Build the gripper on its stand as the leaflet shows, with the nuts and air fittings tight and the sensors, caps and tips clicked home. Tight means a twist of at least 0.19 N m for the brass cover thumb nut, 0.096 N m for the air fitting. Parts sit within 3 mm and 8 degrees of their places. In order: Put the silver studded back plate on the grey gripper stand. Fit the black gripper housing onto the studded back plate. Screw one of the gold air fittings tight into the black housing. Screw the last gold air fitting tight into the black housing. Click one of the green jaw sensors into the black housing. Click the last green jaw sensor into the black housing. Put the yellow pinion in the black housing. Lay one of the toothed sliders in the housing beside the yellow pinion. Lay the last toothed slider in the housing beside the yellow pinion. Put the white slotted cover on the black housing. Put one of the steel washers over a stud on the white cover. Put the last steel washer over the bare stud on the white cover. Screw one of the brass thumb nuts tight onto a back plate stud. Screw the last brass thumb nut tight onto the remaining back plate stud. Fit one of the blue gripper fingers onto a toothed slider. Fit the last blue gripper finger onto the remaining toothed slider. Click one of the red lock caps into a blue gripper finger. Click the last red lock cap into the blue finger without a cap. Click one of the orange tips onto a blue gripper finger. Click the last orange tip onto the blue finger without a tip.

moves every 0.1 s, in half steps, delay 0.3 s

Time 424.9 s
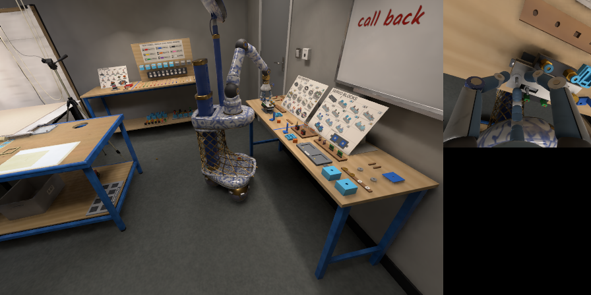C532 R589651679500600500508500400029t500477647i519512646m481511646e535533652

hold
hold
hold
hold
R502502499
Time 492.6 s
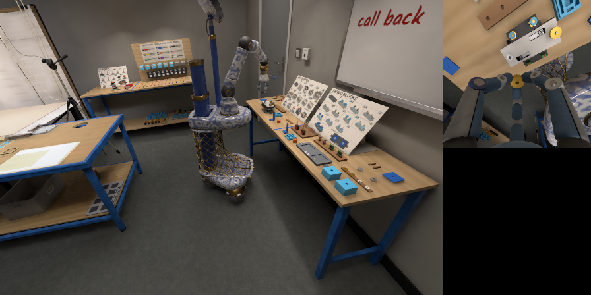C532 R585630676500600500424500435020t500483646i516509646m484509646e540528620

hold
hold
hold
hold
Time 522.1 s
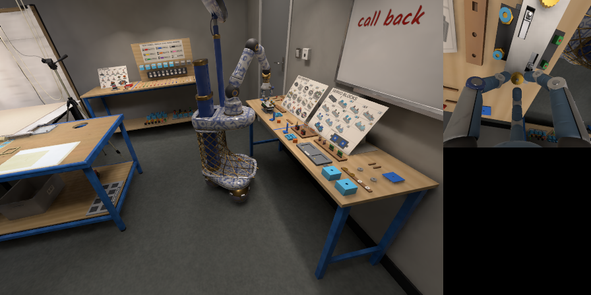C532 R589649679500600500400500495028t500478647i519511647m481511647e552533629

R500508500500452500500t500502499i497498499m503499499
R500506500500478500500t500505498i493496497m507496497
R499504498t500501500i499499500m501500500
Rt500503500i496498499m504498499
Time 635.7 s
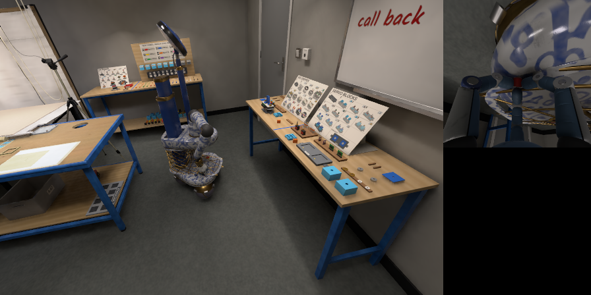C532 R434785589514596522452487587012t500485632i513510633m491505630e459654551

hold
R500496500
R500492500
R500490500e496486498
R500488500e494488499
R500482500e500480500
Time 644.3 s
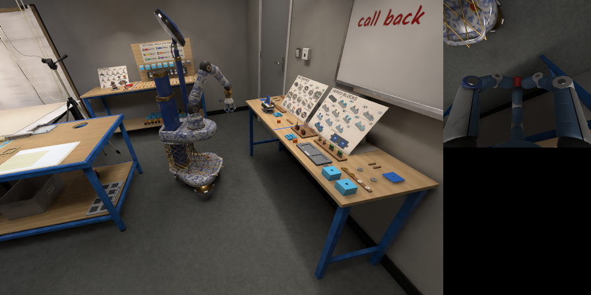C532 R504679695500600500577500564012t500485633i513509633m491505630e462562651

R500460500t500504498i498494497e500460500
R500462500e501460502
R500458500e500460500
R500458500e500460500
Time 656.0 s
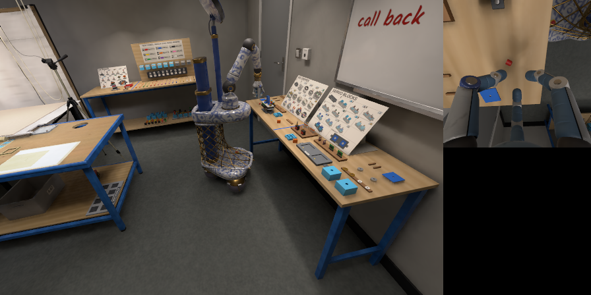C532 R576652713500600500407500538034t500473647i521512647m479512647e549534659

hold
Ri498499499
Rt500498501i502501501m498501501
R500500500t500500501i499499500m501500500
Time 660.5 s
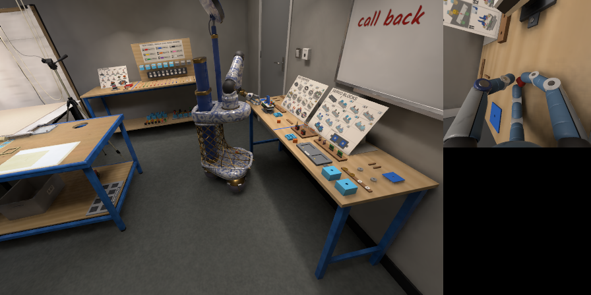C532 R580668711581550470453586518014t500487647i515507647m487507648e534558709

Ri494499498
Ri494499498m505499498
hold
Ri494499498m506499498
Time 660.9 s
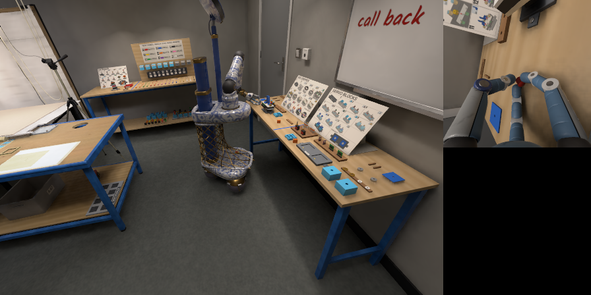C532 R580668711581550470453586518013t500488646i514507648m486507648e534557709

Ri493499497m506499497
Rm507499497
R502492499
R502486499i492499497m508499497
R500484500500500504500
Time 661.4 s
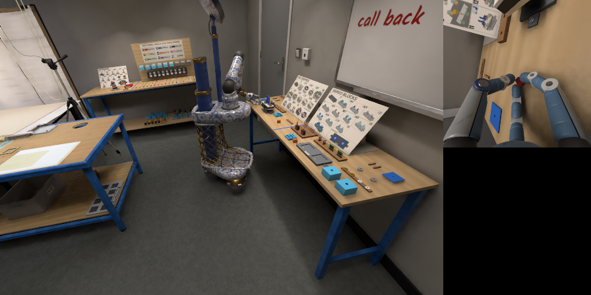C532 R580668711581550470453586518012t500487646i513506647m487506648e534557709

R500486500505500511500m509499497
R503490498509500523500i491499497
R505492497512500535500m510499496
R508494498513500541500
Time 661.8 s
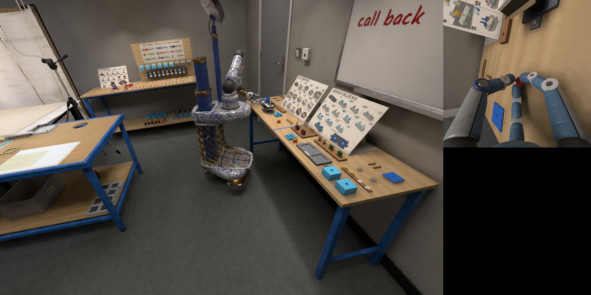C532 R581666711580551470452586518012t500487646i513506647m487506647e533555707

R506494499514500543500i490499496m510499496
R508492498514500543500m510499496
R507492496514500543500m511499495
R507494496517500543500i489498495
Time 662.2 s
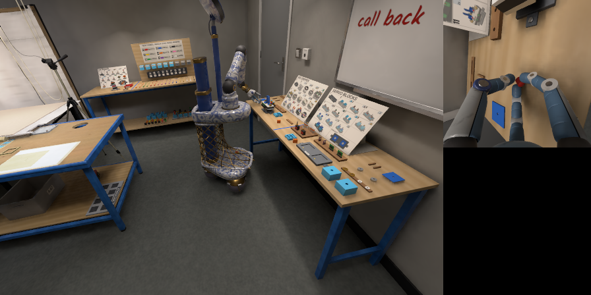C532 R581665711566571475434571525012t500487646i513506648m487506647e538545695

R508496498517500543500
R508496498514498543500m512499495
R508496498514498543500i488499494
R510496496516500544500
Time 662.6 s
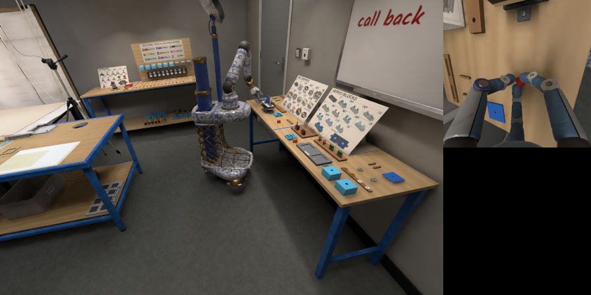C532 R581664711540590484416543532012t500487646i513506648m487506647e543538679

R508498498516500544500
R507498496516500544500i487499494m513499494
R507498496516500544500
R508500498516500544500
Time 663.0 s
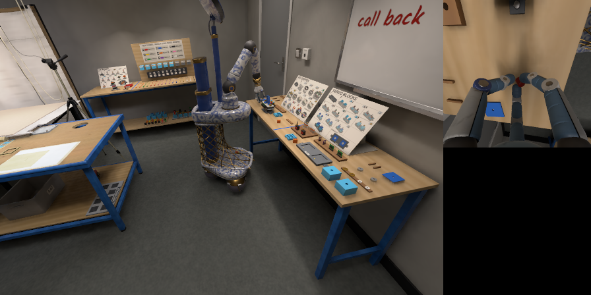C532 R582663711511599496407511535012t500487646i513506647m487506647e554539665

R506500499516500542500m514499494
R503498498514500534500i486499494
R501500497509500523500
R501502497503500512500
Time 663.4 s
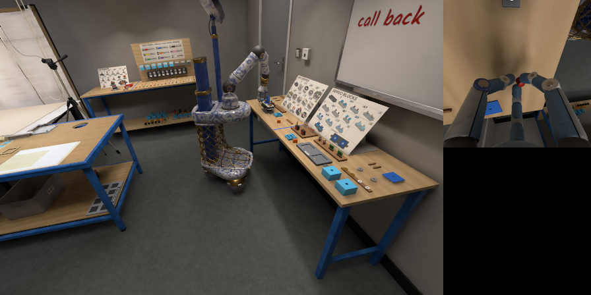C532 R583663710479598507409478534012t500487646i512506647m487506647e568548650

R500500500i485498494m515498494
hold
hold
Rm516498493
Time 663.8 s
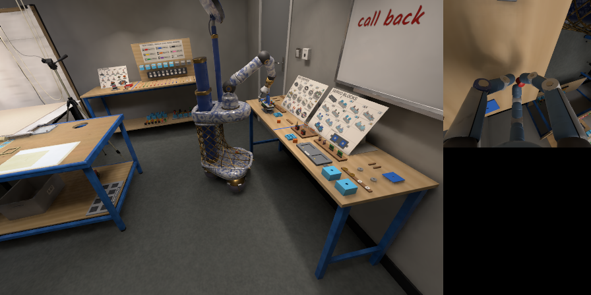C532 R583663710462591514414460532012t500487646i512506647m488507647e575556644

Ri484498494
Ri484498493
hold
Rm516498492
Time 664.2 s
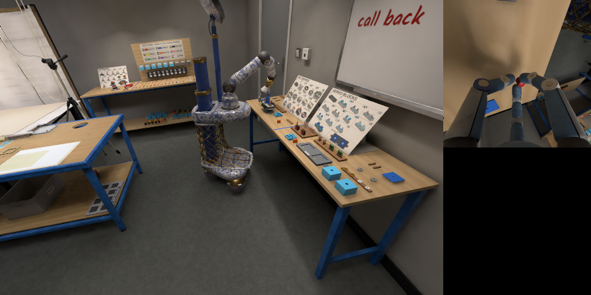C532 R583662710462591514414459532011t500487646i512506647m488506647e575556644

Ri483498492m517498492
R500502500
R500510500
R500520500m517498492
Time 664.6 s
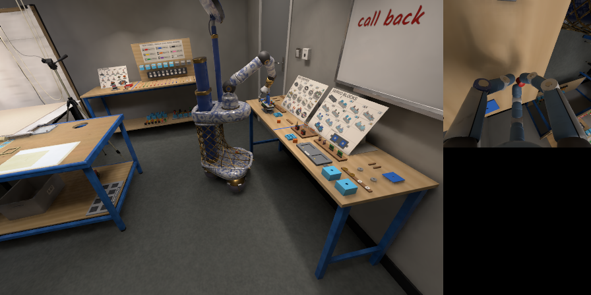C532 R583663710462591514414459532011t500487646i512506648m488506647e575556644

R500524500i483498491
R500522500
R500516500i482498491
R500510500m518498491
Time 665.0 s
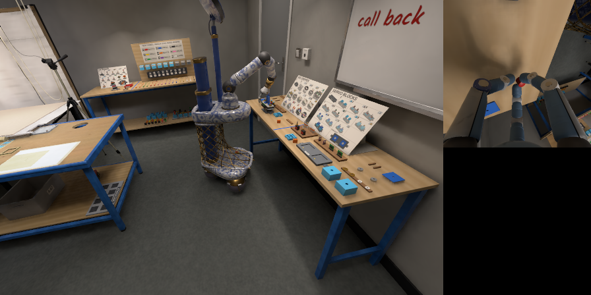C532 R583665710462591514414459532011t500487646i512506648m488506647e576558644

Ri482498491
Rt500497500i485500491m515500491
R499500498t500491500i490503492m510503492
Rt500490500i492504492m507505493
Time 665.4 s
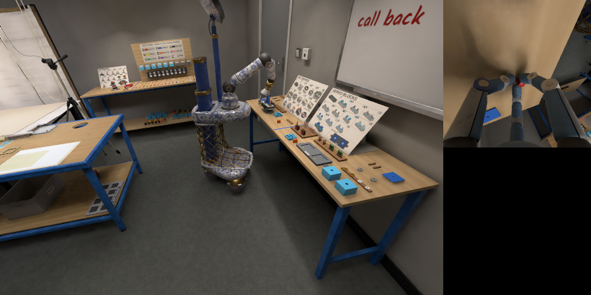C532 R583669710462591514414459532011t500487646i512506647m488506647e577560645

Rt500490501i493504494m506505495
Rt500491502i494502495m505504496
Rt500492503i495501497m504502498
Rt500491503i496501498m504502499
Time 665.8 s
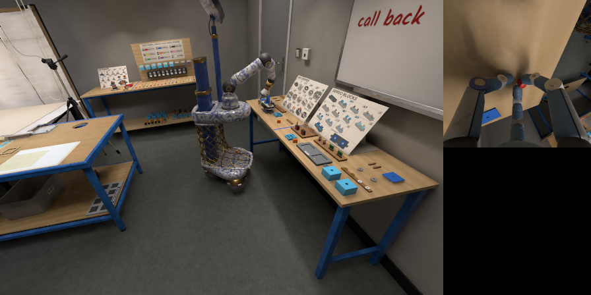C532 R583669710462591514414459532017t500483645i513510644m488509644e577560645

Ri497501500m503501500
Rt500491503i498500500m502501500
Rt500490504i498500501m502500501
Ri499500501m501500501
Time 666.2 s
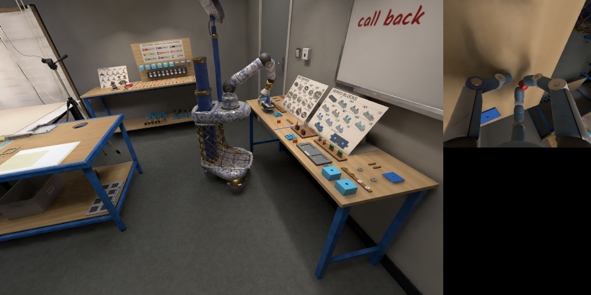C532 R583668710462591514414459532022t500480645i513513643m487513643e577560645

Rt500490504i500499501m501500501
Rt500489504i501499501m500499500
Ri501499501m499499500
Ri502498501
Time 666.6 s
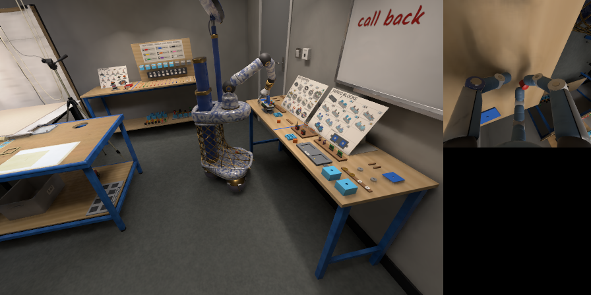C532 R583668710462591514414460532024t500480645i514514644m486514645e577560645

Rt500488504i503498501m496498501
Ri504498501m496498501
hold
Rt500487504
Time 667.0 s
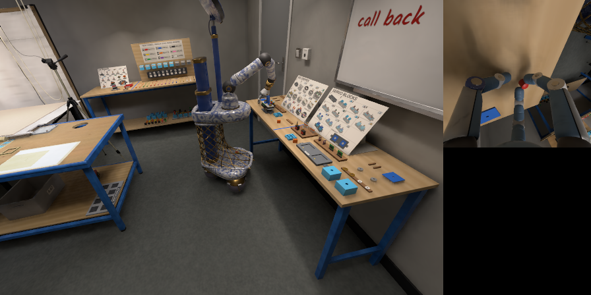C532 R583668710462591514414460532025t500480645i516513646m485513645e577560645

Rt500487505
hold
Rt500486505
Rt500484504i501501500m498501500
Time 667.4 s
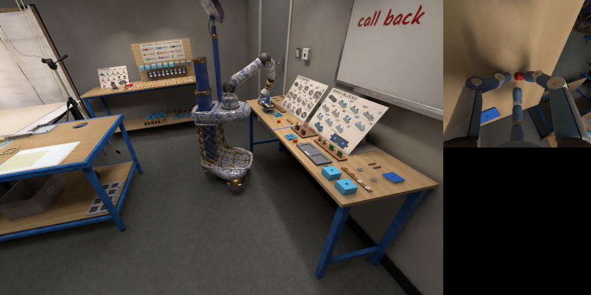C532 R583668710462591514414460532027t500479646i519511647m482511646e577559645

R502498499
R502490499t500483504i501501500
R500484500
R500480500501500497500t500492501
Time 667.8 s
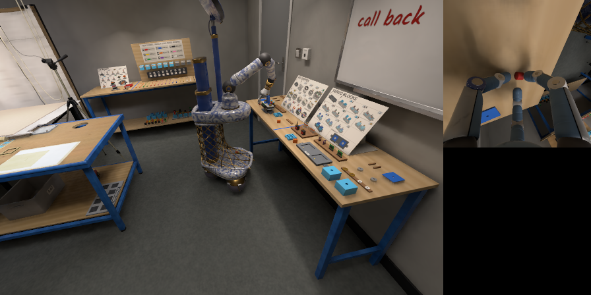C532 R583668710462591514414460532029t500478647i520511647m481512646e577559645

R501482497498498489500t500501499
R500488496496496482500t500510497
R500492496493494474500t500511497
R499494494490492469500t500509498
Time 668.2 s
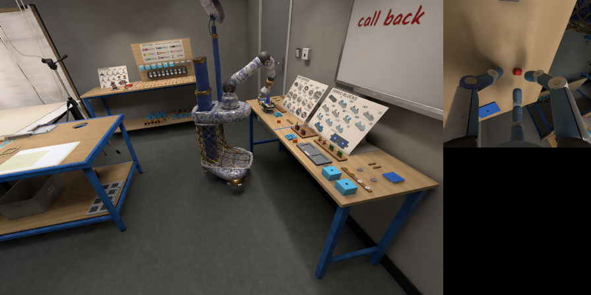C532 R583664710464592514413461532040t500464650i520512647m480512646e575557644

R499496494488492465500
R499496494489492467500
R500496496492494475500
R501498497494496483500
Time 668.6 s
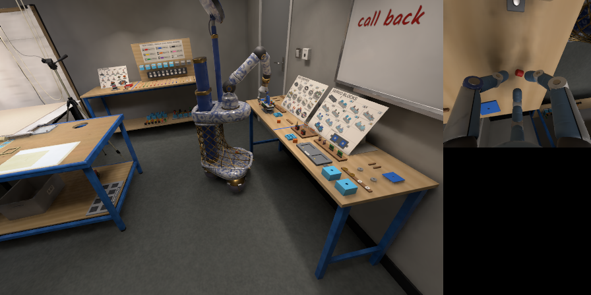C532 R584663709483598507406482529032t500475647i520512647m480512646e568548649

R500498500
hold
hold
hold
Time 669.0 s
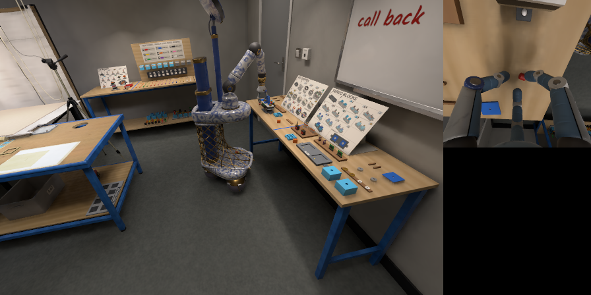C532 R584662708500600501403500526032t500476647i520512647m480512646e560541656

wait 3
R497510499500502500500
R496520500500504500500
R498526501
R500526500t500503500i497498500m502499500
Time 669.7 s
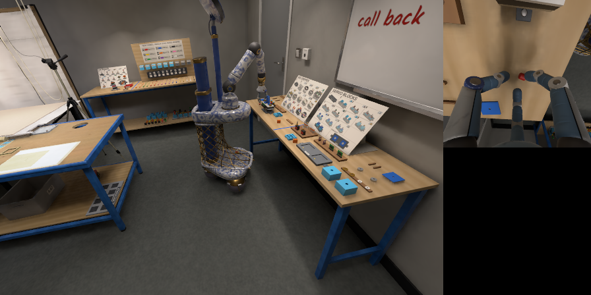C532 R584662708500600500403500526032t500476647i520512647m480512646e559541656

R500522500t500508500i492496500m506496500
R500516500t500507500i495497500
Rt500504498i494497497m505497498
Rt500502500i498499500m501499500
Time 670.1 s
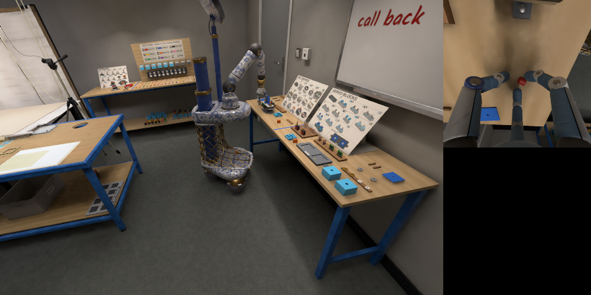C532 R583667708500600500404499527031t500477647i520511647m480512646e562543658

Rt500504500i496498500m503498500
R500500500t500501500i498499499m502499499
Rt500503498i494497497m506497497
hold
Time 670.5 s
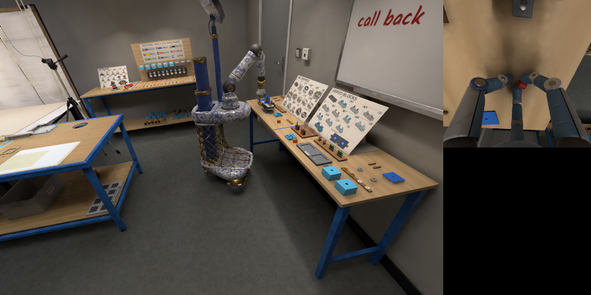C532 R583670708500600500404500527017t500484646i514508646m485509646e562544659

Rt500504498i493497497m507497497
hold
Rt500502500
hold
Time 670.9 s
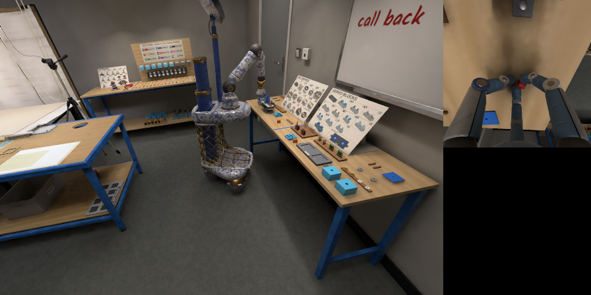C532 R583670708500600500404500527013t500487645i513506646m486507645e563544659

hold
Ri494499498
hold
hold
R500494500m506499498
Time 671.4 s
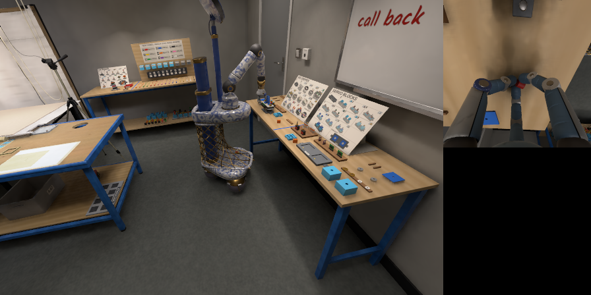C532 R583670708500600500404500527010t500490644i512505645m486506645e563544659

R500488500
R498486501500500496500
R498486501498500492500
R496490500494500483500
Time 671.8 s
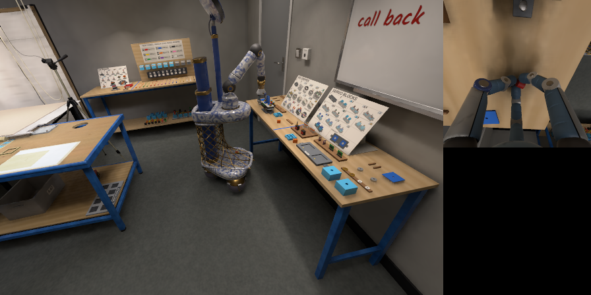C532 R583669708500600500404500527010t500490644i512505646m486506645e562544659

R494496499492500472500
R494496501491500466500
R492496502490502461500
R493496504489502460500
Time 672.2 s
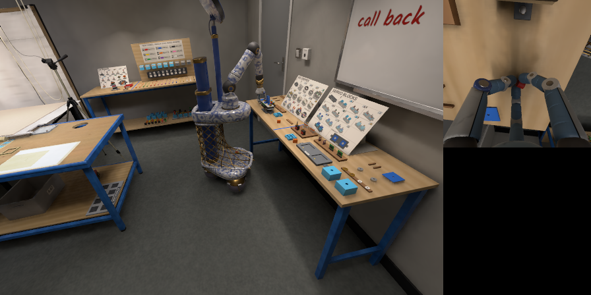C532 R583667708510599497404510527010t500490644i512505646m486506645e558540662

R492494502489500462500
R494496501489500462500
R494498501489500460500
R495498503489500460500
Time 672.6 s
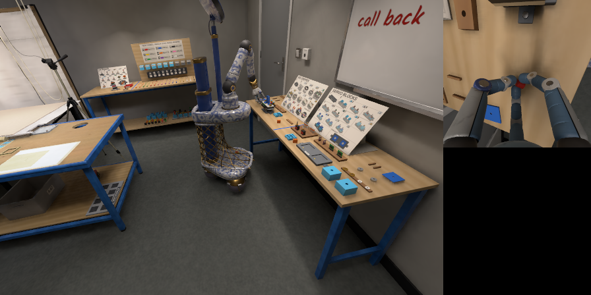C532 R583666708536593490411538526010t500490644i512505646m486506645e545537675

R494498501489500460500
R492498502489500460500
R492498502490500461500
R494500501490500461500
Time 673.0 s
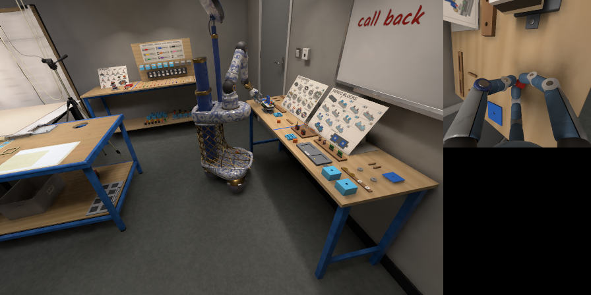C532 R582665708561578483425563521010t500490644i512505646m486506645e537539687

R496502500489502462500
R496500500490502469500
R496500500494500478500
R497500499496500486500
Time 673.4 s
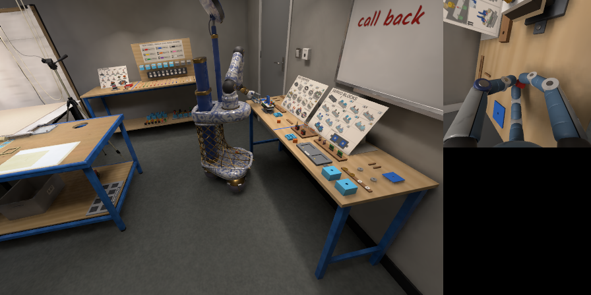C532 R581664708580555478447583515010t500490644i512505646m486506645e532548701

hold
hold
hold
hold
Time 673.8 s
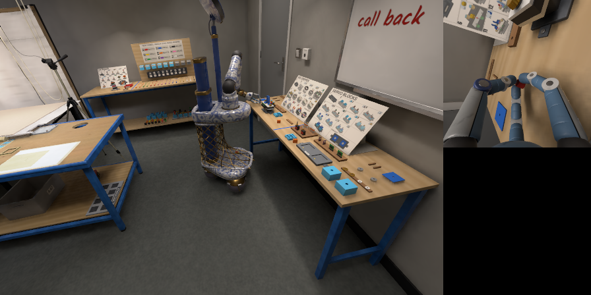C532 R581663709587542475460591511010t500490644i512505646m486506645e529556709

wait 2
R500510500
R500518500t500499500i495499498m505499498
R500518500i496500498
R500514500t500498501m505500499
R500512500m504500499
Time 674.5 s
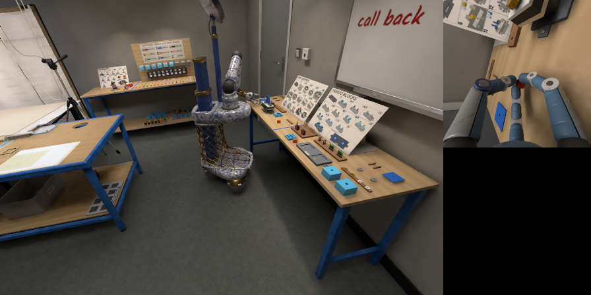C532 R581664708587542475460591511010t500490644i512505646m486506645e529557710

R500508500i496500499
hold
hold
Rt500498500i498501499m502501499
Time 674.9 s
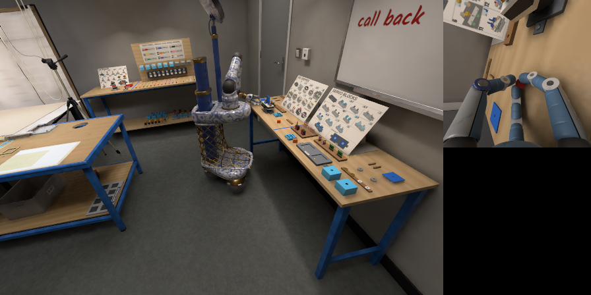C532 R581668708587542475460591511011t500488645i512505645m486506646e530560712

Rt500494501i502503500m499503500
Rt500492502i505505501m497504501
Rt500493501i505504501m496504501
hold
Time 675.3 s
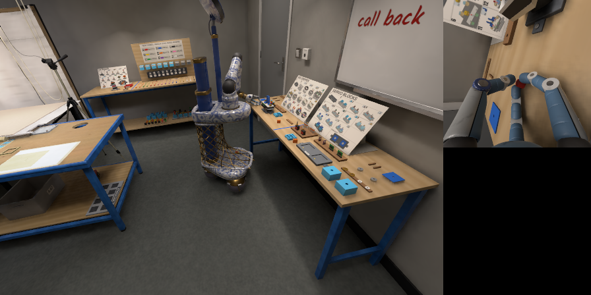C532 R581668708587542475460591511012t500488645i513506646m486506646e530561712

Ri504503500m498501500
Rm499501500
Ri503504501
hold
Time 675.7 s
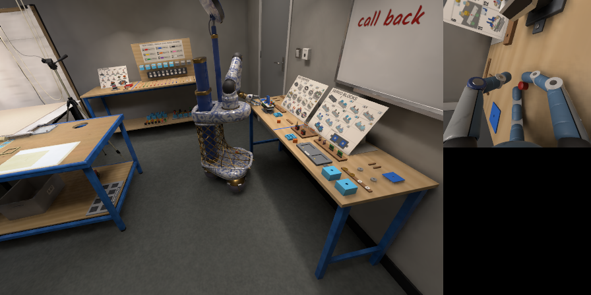C532 R581668708587542475460591511024t500479647i516508646m483510647e530561712

hold
Ri502504501
Ri502505501m500501500
hold
Rm500502500
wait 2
R499484498i502506502
R499464498502500503500t500498500i504507502m497503501
R502450499510502517500i502502500m497501500
R503452498518506533500i501498499m498500500
R505470497527510556500i499497499
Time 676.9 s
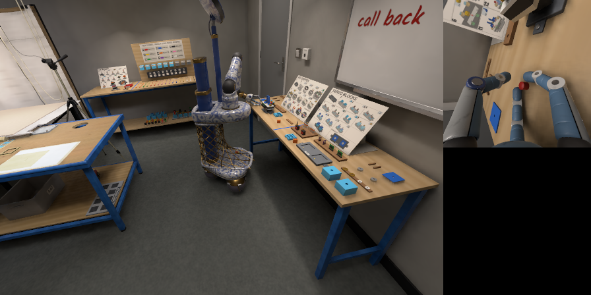C532 R581667708587542475459591511027t500479646i519512647m482511646e529559711

R507488496533514573500
R507496496536518581500
R506498499534520582500i500499500
R509498504530518571500
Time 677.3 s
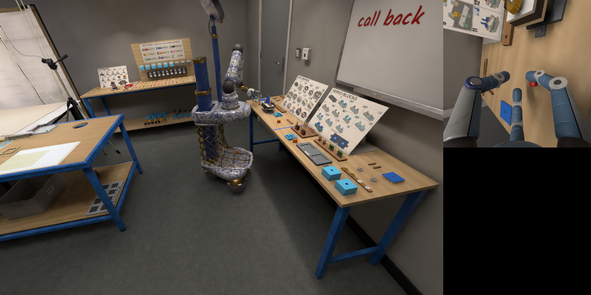C532 R581659708572565478439575525032t500477646i521513647m480512647e532541693

R509498504524514558500
R506500501517510543500
R503500501512506530500
R501502502505504516500
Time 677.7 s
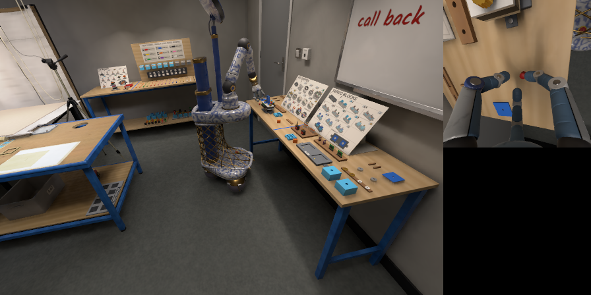C532 R581659708523597492416524549031t500477646i520512647m480512647e542533669

R500502500501502506500
hold
hold
hold
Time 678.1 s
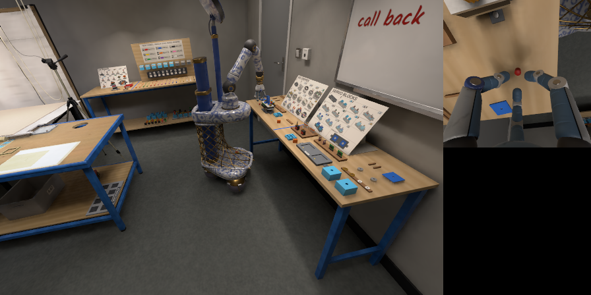C532 R581659708501600500416501555031t500477646i520512647m480512647e552536661

hold
hold
R500512500
R498526501
R498536501
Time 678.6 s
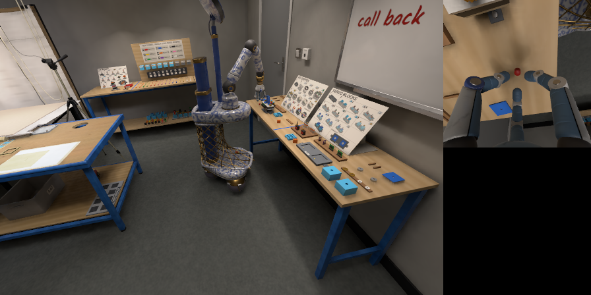C532 R581659708500600500417500555031t500477646i520512647m480512647e552536660

R500538500t500503500i497498500m502499500
R500530500t500505500i495497500m504497500
R500520500
Rt500505500i495497500m504497500
